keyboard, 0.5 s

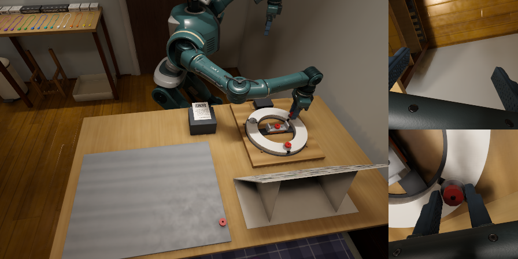R 472 721 723, 0 100 0, 11 0 99, 32. L 395 526 1170, 0 100 0, 27 0 96, 110. Base. Camera 792, 1 76 65, 100 -1 0

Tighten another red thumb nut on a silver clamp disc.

R> e2 x32
